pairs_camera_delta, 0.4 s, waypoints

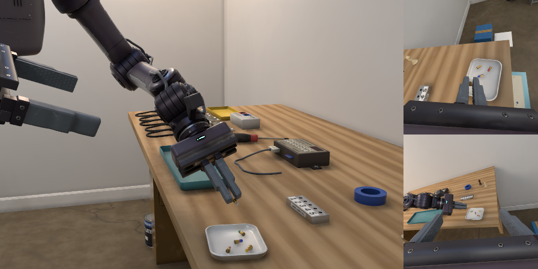R -143 -38 494, 80 22 56, 42 46 -78, 110. L 49 99 736, 47 76 -46, -88 42 -22, 6. Camera 334, -1 -98 -22

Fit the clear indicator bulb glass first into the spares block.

R: position x=+0 y=+0 z=+0 rotation rx=-0.1 ry=+0.0 rz=+0.0 | L: position x=+50 y=-17 z=+27 rotation rx=+26.4 ry=+15.8 rz=-4.9 grip=-1
